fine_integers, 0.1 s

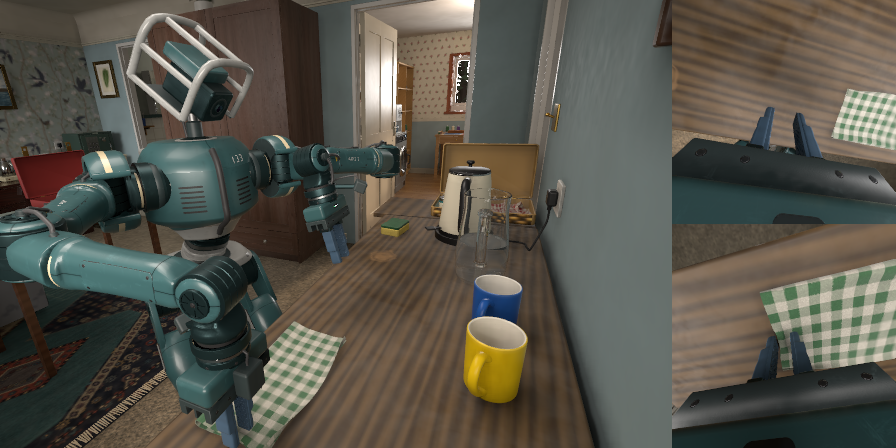R 594 -200 13, 1 1 -100, -42 91 0, 18. L 425 131 108, 25 11 -96, 41 -91 0, 28. Base. Camera 954 -315 413, -73 60 -32, 65 76 -4
59436,-19954,1337,-6794,30581,58,1847,42496,13134,10783,-29892,-6353,-4144,2772,0,0,0

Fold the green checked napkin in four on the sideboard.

59284,-19668,1039,-6788,30587,34,1261,42531,13127,10786,-29890,-6353,-4137,2772,0,20,0
